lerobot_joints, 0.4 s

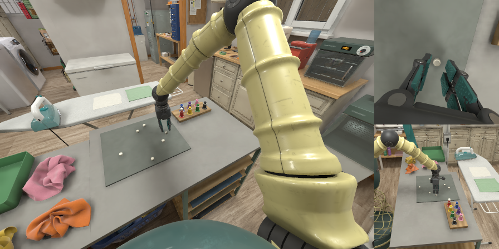R joints 132 13 23 100 -40 -43 41, 768 -136 68, 1 0 -100, -5 -100 0, 31. Torso joints 569. Base. Camera 129 -32 626, 71 -28 -65, -37 -93 0
{"j1.pos": 131.5, "j2.pos": 13.4, "j3.pos": 23.0, "j4.pos": 99.7, "j5.pos": -40.1, "j6.pos": -43.0, "j7.pos": 40.6, "grip.pos": 28, "t1.pos": 568.7, "forward.pos": 0.0, "left.pos": 0.0, "turn_left.pos": 0.0}

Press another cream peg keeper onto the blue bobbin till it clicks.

{"j1.pos": 129.1, "j2.pos": 12.3, "j3.pos": 21.9, "j4.pos": 99.4, "j5.pos": -40.5, "j6.pos": -40.2, "j7.pos": 41.0, "grip.pos": 28, "t1.pos": 568.7, "forward.pos": 0.0, "left.pos": 0.0, "turn_left.pos": 0.0}
